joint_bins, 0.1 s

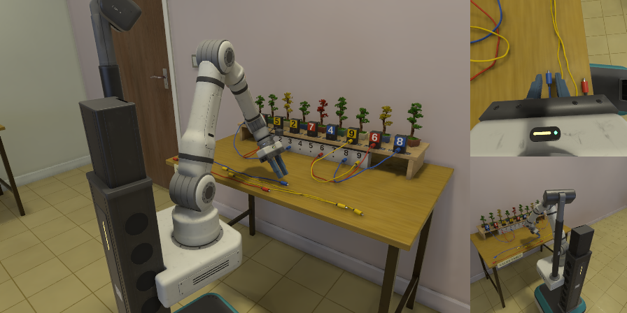R joints -21 19 124 -44 55 132, 473 23 48, 9 -57 -82, -99 -17 1, 26. Torso joints 310. Base. Camera -370 -766 568, 57 74 -36, 78 -63 -4

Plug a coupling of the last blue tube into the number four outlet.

128 131 129 125 125 133 60 128 128 128 128
